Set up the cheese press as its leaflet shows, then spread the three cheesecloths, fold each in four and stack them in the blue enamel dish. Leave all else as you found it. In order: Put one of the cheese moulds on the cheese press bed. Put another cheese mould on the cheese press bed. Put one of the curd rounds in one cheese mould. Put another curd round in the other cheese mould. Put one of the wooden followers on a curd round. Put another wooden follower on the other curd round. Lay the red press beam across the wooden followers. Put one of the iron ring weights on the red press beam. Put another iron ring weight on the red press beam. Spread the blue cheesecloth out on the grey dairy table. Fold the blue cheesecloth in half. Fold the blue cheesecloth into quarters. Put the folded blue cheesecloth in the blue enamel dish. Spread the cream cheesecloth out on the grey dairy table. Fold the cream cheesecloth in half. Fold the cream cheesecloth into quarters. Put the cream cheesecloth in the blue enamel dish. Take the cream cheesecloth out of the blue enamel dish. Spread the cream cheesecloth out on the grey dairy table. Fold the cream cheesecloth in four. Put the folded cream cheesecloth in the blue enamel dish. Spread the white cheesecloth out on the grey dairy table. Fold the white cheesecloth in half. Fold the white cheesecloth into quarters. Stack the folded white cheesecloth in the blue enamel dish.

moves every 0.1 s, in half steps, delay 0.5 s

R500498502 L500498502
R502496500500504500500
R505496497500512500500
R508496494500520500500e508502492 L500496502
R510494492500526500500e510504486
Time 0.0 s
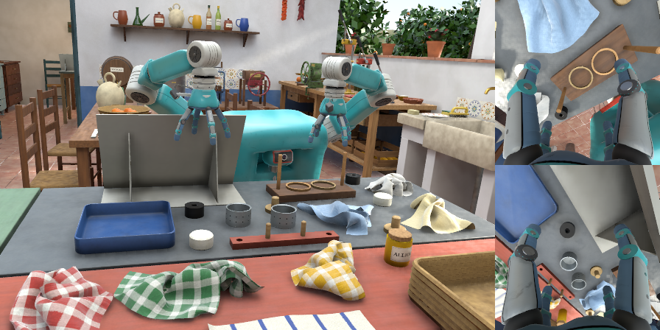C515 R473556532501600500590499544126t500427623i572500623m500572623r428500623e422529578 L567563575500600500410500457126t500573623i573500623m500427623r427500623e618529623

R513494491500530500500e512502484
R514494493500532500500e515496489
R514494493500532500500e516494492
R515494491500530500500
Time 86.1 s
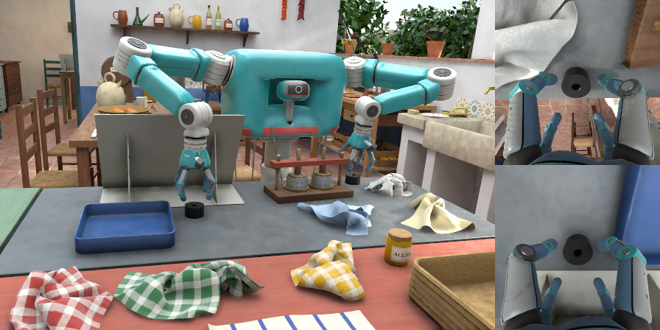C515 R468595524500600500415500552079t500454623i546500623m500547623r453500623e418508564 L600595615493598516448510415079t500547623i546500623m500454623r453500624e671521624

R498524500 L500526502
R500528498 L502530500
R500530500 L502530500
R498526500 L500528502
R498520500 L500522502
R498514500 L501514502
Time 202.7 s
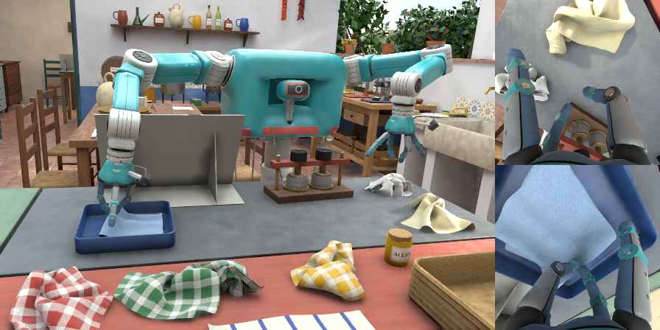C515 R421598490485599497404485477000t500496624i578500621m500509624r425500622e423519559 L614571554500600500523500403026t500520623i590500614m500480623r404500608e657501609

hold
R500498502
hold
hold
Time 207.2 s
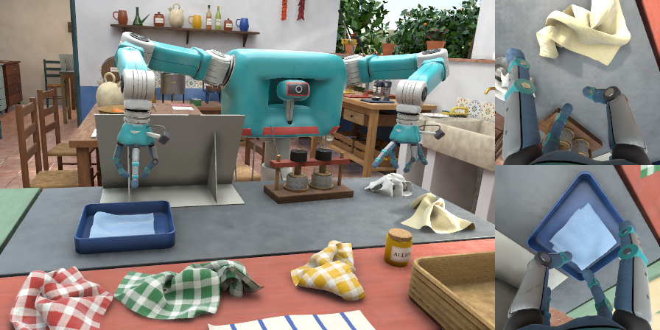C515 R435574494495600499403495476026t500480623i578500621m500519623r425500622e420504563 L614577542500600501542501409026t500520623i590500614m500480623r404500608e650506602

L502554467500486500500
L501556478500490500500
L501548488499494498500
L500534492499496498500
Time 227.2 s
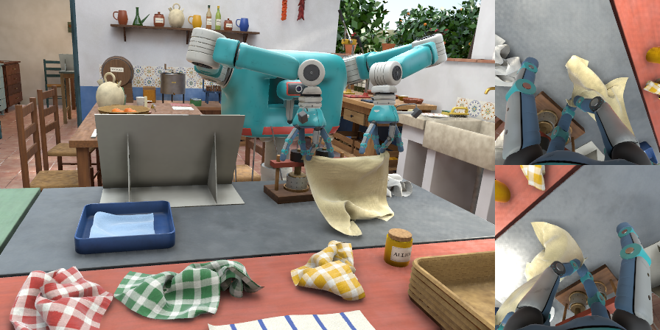C515 R542561517504599488459512590000t500498623i575500622m500505624r425500622e470498544 L598561542503598483544483412000t500500621i575500622m500492627r425500622e645492601

R483446469491510496500 L492448451485510494500
R482450471491508496500 L491452454485510494500
R485456476491506496500 L493456461487510495500
R488466483493506496500 L495464470491508496500
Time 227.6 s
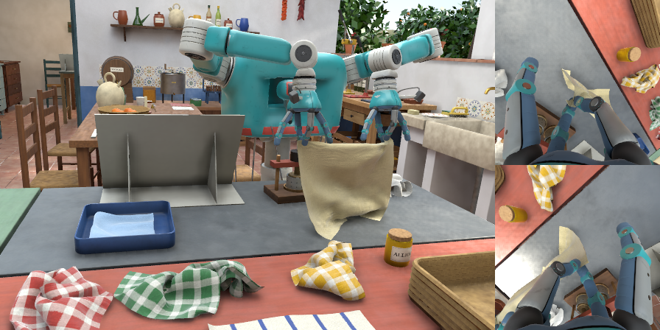C515 R538550511506598481467520592000t500498623i575500622m500506624r425500622e466493545 L596550530505596471535471411000t500499621i575500622m500492627r425500622e640489599

R491474487494506499500 L497474479493504496500
R496484493 L499486489
hold
hold
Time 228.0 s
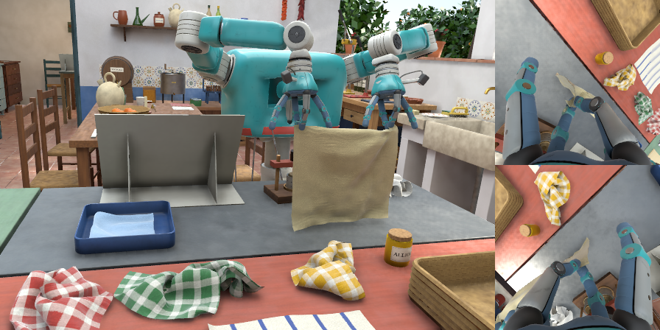C515 R534540504508596474473528592000t500498623i575500622m500506624r425500622e463489547 L594540520506592461527460412000t500499621i575500622m500492627r425500622e635487597

hold
hold
hold
hold
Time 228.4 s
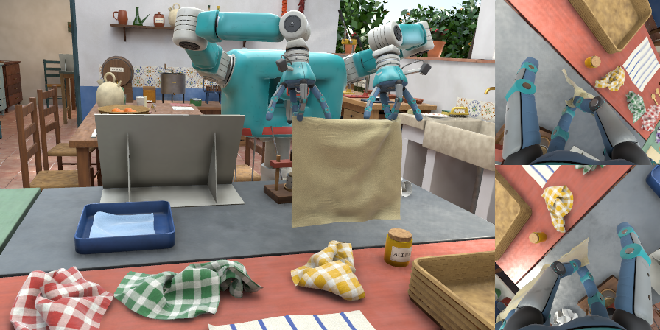C515 R533535501509595470477531592000t500498623i575500622m500506624r425500622e463488547 L593535515507590457524456413000t500499621i575500622m500492627r425500622e632486597

L500496502
hold
hold
hold
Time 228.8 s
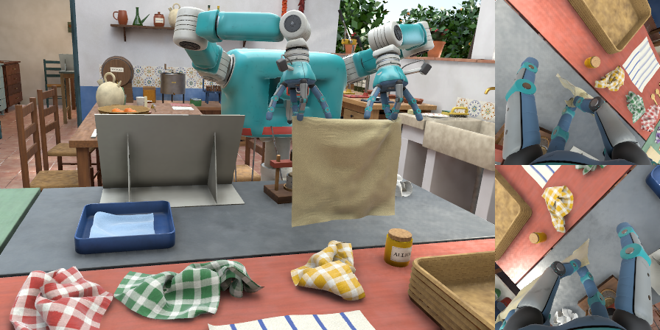C515 R533535501508595470476531592000t500498623i575500622m500506624r425500622e463488547 L593535515507590457524456413000t500499621i575500622m500492627r425500622e633486597

hold
hold
hold
hold
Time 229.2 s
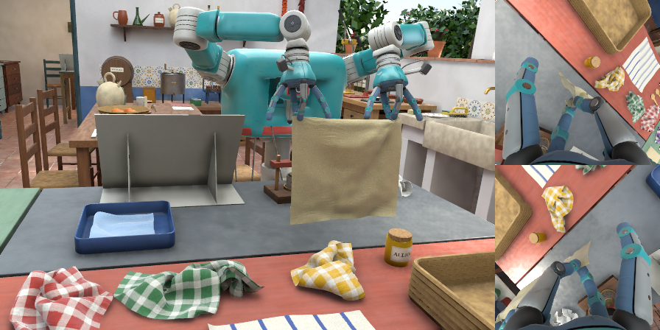C515 R533536501508595470476531592000t500498623i575500622m500506624r425500622e463488547 L593535515507590457524456413000t500499621i575500622m500492627r425500622e632486597

hold
hold
hold
hold
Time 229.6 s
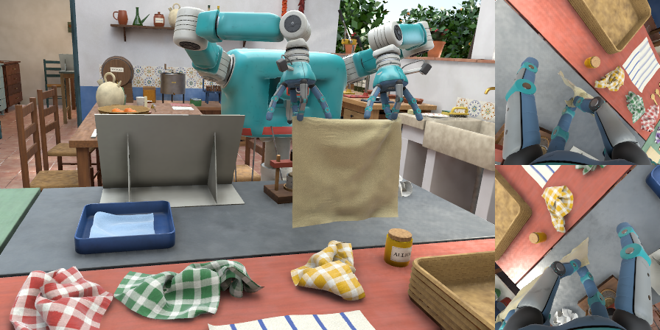C515 R533536501508595470476531592000t500498623i575500622m500506624r425500622e463488547 L593535515507590457524456413000t500499621i575500622m500492627r425500622e632486597

hold
hold
hold
hold
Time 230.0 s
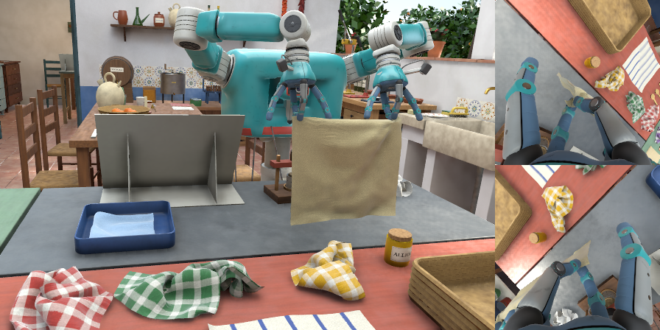C515 R533536501508595470476531592000t500498623i575500622m500506624r425500622e463488547 L593535515507590457524456413000t500499621i575500622m500492627r425500622e632486597

hold
hold
hold
hold
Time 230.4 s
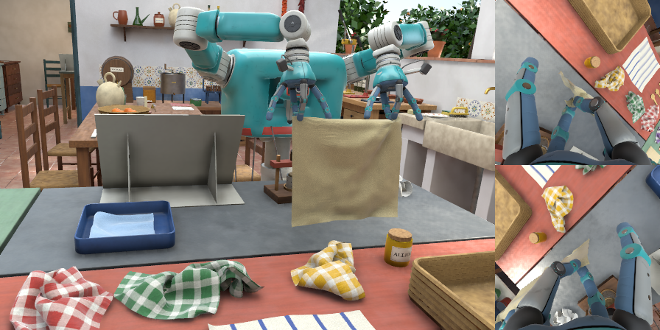C515 R533536501508595470476531592000t500498623i575500622m500506624r425500622e463488547 L593535515507590457524456413000t500499621i575500622m500492627r425500622e632486597

hold
hold
hold
hold
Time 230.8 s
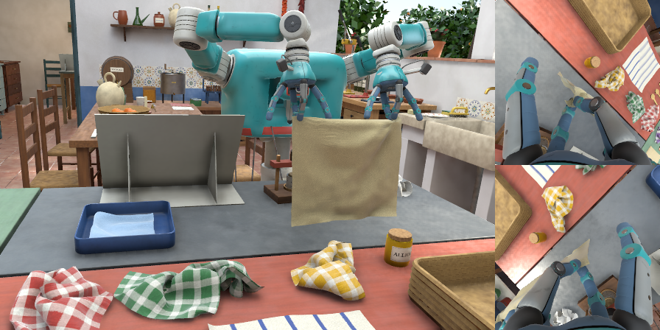C515 R533536501508595470476531592000t500498623i575500622m500506624r425500622e463488547 L593535515507590457524456413000t500499621i575500622m500492627r425500622e632486597

hold
hold
hold
hold
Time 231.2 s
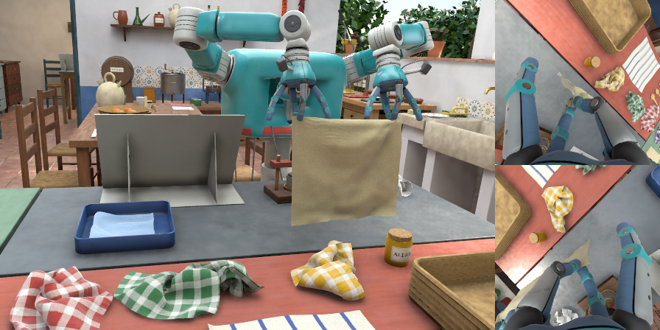C515 R533536501508595470476531592000t500498623i575500622m500506624r425500622e463488547 L593535515507590457524456413000t500499621i575500622m500492627r425500622e632486597

R500498492498500500500 L502498492496500499500
R503498478494500499500 L505500479492502498500
R508500467491500496500 L510502467490502498500
R510502459489500495500 L512502460488500497500
R509502455488500497500 L511500455486500497500
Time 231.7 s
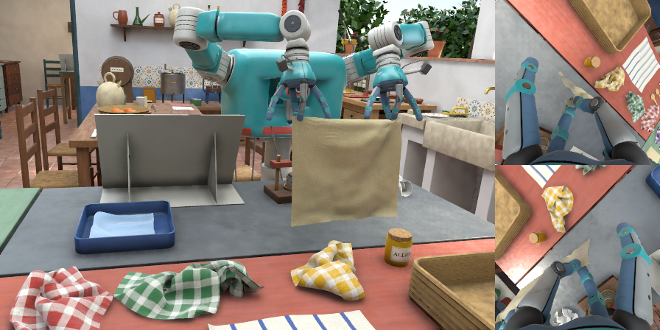C515 R533536501508595470476531592000t500498623i575500622m500506624r425500622e463488547 L593535515507590457524456413000t500499621i575500622m500492627r425500622e632486597

R509502455488500497500 L511500455486500499500
R511500453488500497500 L513502456486500499500
R511502455488500497500 L513502456486500497500
R508500459488500497500 L510500459486500497500
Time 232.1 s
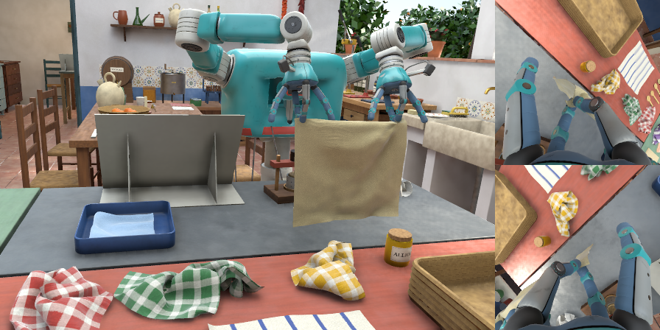C515 R535536494511593465477536590000t500498623i575500622m500506625r425500622e465489546 L595536508507587451523450416000t500499621i575500622m500492627r425500622e631488595

R507500465490500498500 L509500465488500497500
R505498472492500498500 L507500473490500498500
R505498481494500499500 L506498483492500498500
R500498490496500499500 L502496492
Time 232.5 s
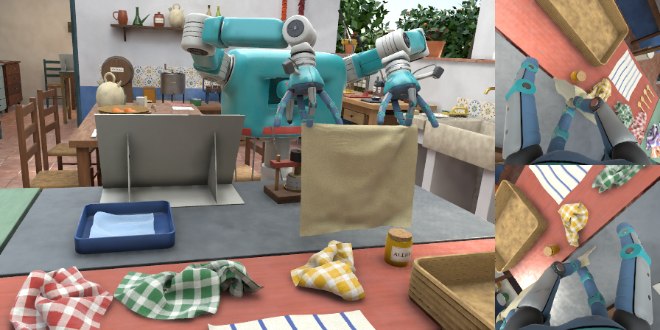C515 R537537483512590458478544587000t500498623i575500622m500506625r425500622e469492545 L597537498508581442522442422000t500499621i575500622m500492627r425500622e627492592

Rm500459457 L500496498
hold
hold
hold
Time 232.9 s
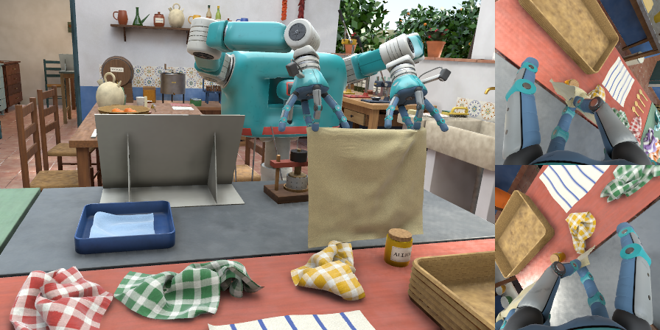C515 R539537477514587453479549585000t500498623i575500622m500506625r425500622e473494545 L599537491509577437522437426000t500499621i575500622m500492627r425500622e624495591

R499498504 L501498504
R498506510502500500500 L500506510502500500500
R496514517504500501500 L496514517506500501500
R492526525508500502500 L494524525508500502500
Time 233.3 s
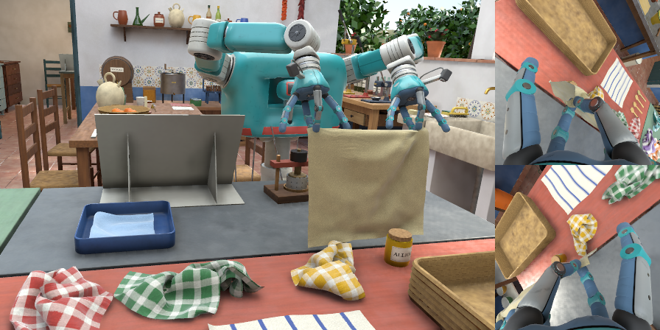C515 R539538476514587452479550584000t500498623i575500622m500506625r425500622e473494545 L599537490509577436522436426000t500499621i575500622m500492627r425500622e623495591

R490532531510500502500 L492532531510500500500
R491536535512500503500 L491538535512500501500
R491536537509500504500e488506499 L491538535510500500500
R491536537509500504500e485506501 L491536535510500502500
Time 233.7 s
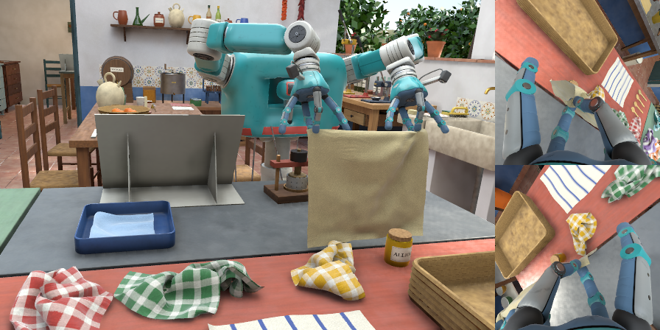C515 R539540478514588454478548585000t500498623i575500622m500506625r425500622e472494545 L599539492509578438522438425000t500499621i575500622m500492627r425500622e625495591

R491532535510500502500e488506499 L491534537510500502500
R489534534512500503500 L491534537512500501500
R491534537512500503500 L491534535516500502500
R491534537512500503500 L491534535516500502500
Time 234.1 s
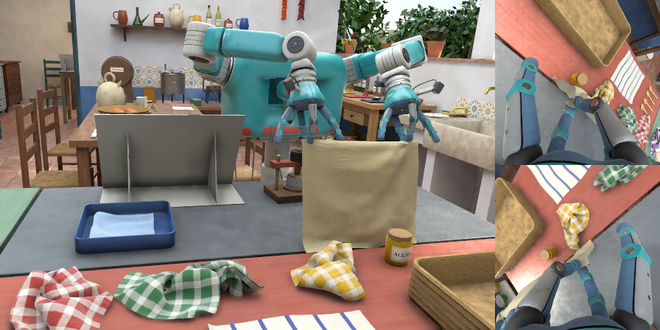C515 R537548485512591460477541588000t500498623i575500622m500506625r425500622e469496544 L597548499508582444522444421000t500499621i575500622m500492627r425500622e628497592

R489534536510500502500 L491534537514500501500
R490534539508502502500 L491534537512500501500
R490534539507500504500 L491534537512500503500e508508502
R491534537509500504500 L491534537512500503500e504508499
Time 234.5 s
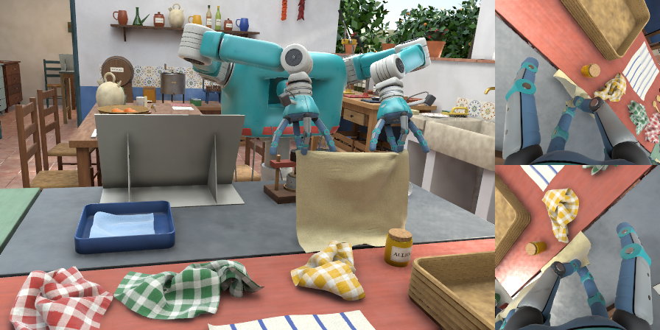C515 R535556492510594468476534591000t500498623i575500622m500506624r425500622e466498544 L595556506507587452523451416000t500499621i575500622m500492627r425500622e631499592

R491534537510500502500 L491534537512500501500e504506501
R491534537510500502500 L491534537512500501500e502510499
R491534537510500502500 L491534537512500501500
R491532537510500502500 L491534537512500503500
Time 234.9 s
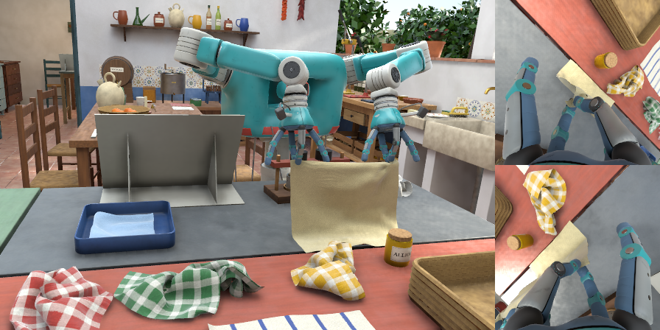C515 R533564500508596474476527593000t500498623i575500622m500506624r425500622e464501544 L593564514506592460524460411000t500499621i575500622m500492627r425500622e632501592

R489532536508500502500 L491534537512500503500
R489534538506500501500 L491532537512500503500
R491534537506500501500 L491532537510500500500
R491534537508500502500 L491534537510500500500
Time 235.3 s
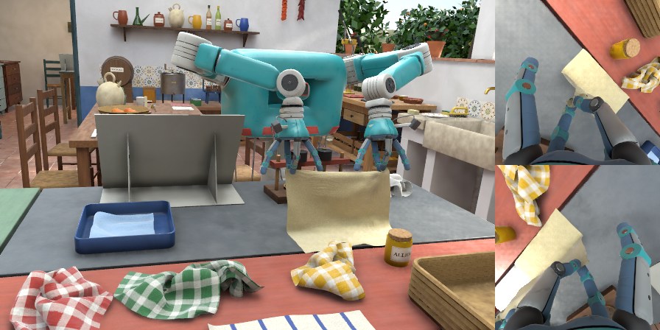C515 R531572508506598481476520595000t500498623i575500622m500506624r425500622e462504543 L591572522505595469524468408000t500499621i575500622m500492627r425500622e633502593

R491534537506500501500 L491536537510500502500
R491534537506500501500 L491534537510500502500
R490534539505500503500 L491534537508500500500
R490534539505500503500 L491534537508500500500
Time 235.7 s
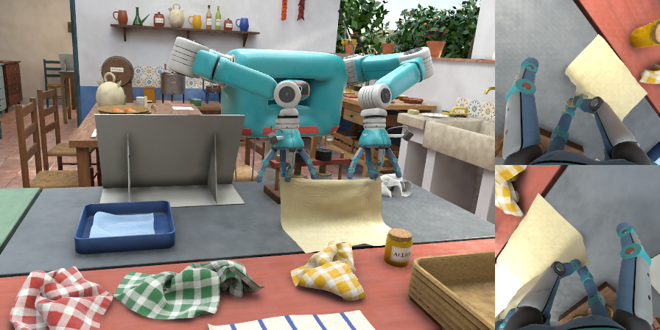C515 R529580515505599486475515596000t500498623i575500622m500506624r425500622e460507543 L590580530503597476525476406000t500499621i575500622m500492627r425500622e635506593

R491532537506500501500e498510500 L491534537510500502500
R491532537508500502500 L491534537512500503500
R490532539508500502500 L491532537512500501500
R490532541508500502500 L489530538510500500500
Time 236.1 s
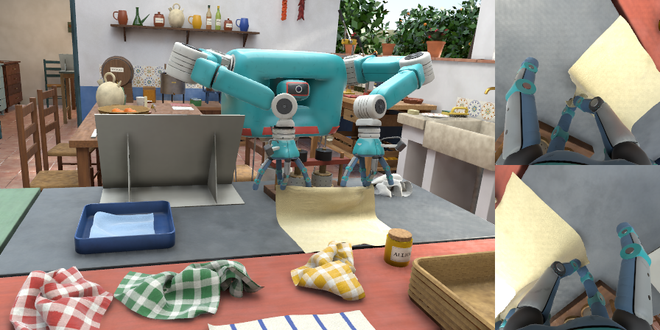C515 R528588523503599490475510596000t500498623i575500622m500506624r425500622e459511543 L588588537503599483525483405000t500499621i575500622m500492627r425500622e635509593

R490530541 L488532540508500502500
R489528543504500501500 L490528541506500501500
R489526543 L489526543506500501500
R488522540504500501500 L490524541506500501500
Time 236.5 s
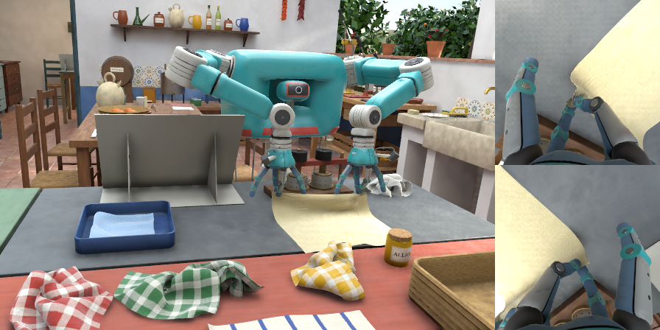C515 R526596531501600495475505597000t500498623i575500622m500506624r425500622e459514543 L586596545501600491525491404000t500499621i575500622m500492627r425500622e636514593

R491520537 L491520535506500499500
R493514529502500500500 L493514527
R495510521502500500500 L495510521504500501500
L497504514
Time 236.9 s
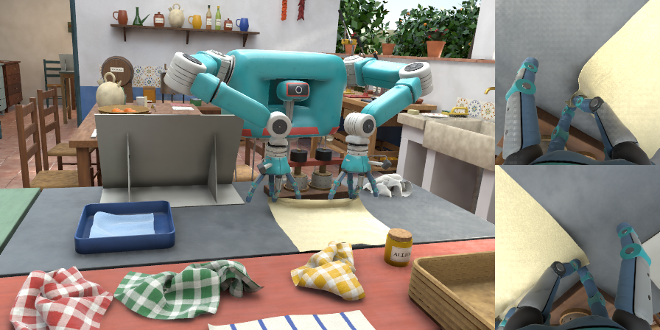C515 R524603540501600498475502597000t500498623i575500622m500506624r425500622e458518543 L584603554500600496525496403000t500499621i575500622m500492627r425500622e637517593

R499500504
hold
hold
hold
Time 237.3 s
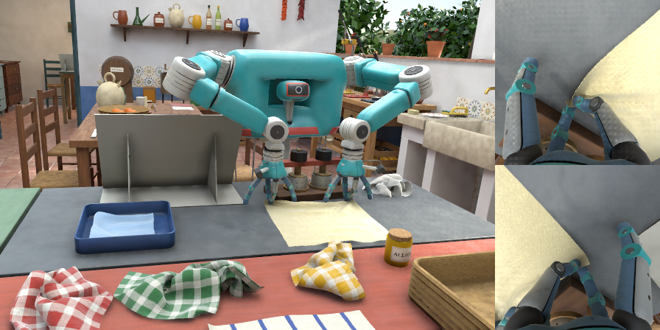C515 R522607546500600500475500597000t500498623i575500622m500506624r425500622e457520544 L582607560500600499525499403000t500499621i575500622m500492627r425500622e637520593

Rm500460458 Lt500476478m500546453
Rt500519484i505500498m500470472r495500497 Lt500485487i505500497m500536468r495500497
Rt500498496i514500492m500493491r487500493 Lt500505498i512500494m500511488r486500492
Rt500485500i516500491m500513499r484500491 Lt500520502i515500491m500490495r486500492
Rt500481501i514500491m500516500 Lt500523503i513500491m500487496r489500493
Rt500482501i510500492m500518501r491500493 Lt500523504i507500494m500485498r490500493
R500496502t500492501m500509501 Lt500509502i506500495m500491501r492500494
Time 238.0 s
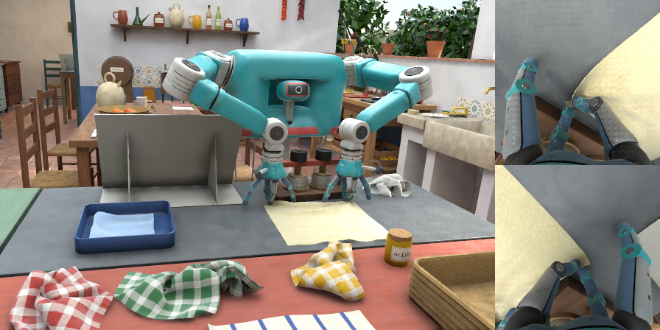C515 R522607546500600500475500597000t500498623i576500621m500506624r424500622e457521544 L582607561500600500525500403000t500499621i576500622m500492627r424500622e637520593

Rt500499500 Lt500501501m500497501
Ri502500498m500499500r497500497 Lt500497500m500497502
Ri502500498m500499500 Li503500497
Ri502500498 Li503500497m500497502
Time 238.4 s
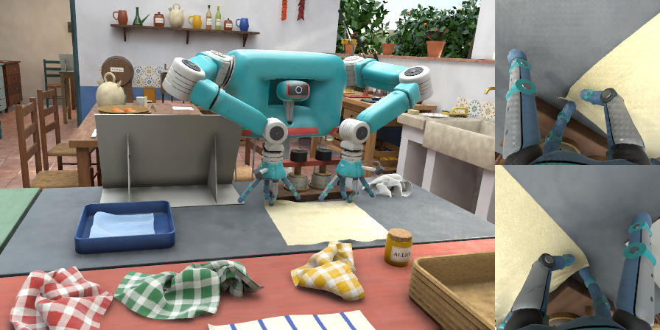C515 R522607546500600500475500597024t500480623i593500611m500518623r408500612e457521544 L582607561500600500525500403025t500520623i589500615m500482622r409500613e637520594

Ri502500498r495500495
Ri504500496 Lr498500498
Lm500497501
Rr497500497
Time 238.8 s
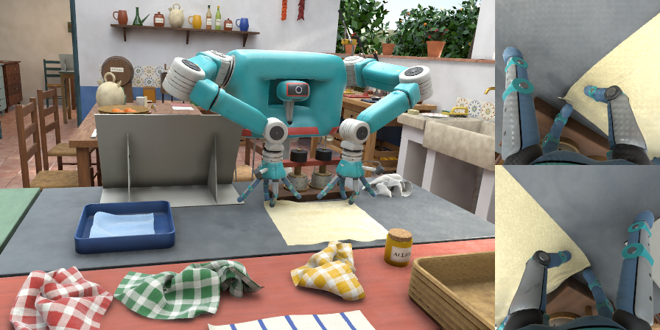C515 R522607546500600500475500597028t500479623i592500612m500521623r408500612e457521544 L582607560500600500525500403027t500521623i591500613m500480623r405500610e637520593

R500494502r497500497 L500494502
R500480500 L500480502m500496501
R500462498 L500460498
R501448488 L504444484m500499500
R503442472 L508440469m500501499
R508452452 L512454450m500502499
R509470436e511482499 L516472434
R511486429 L516486426
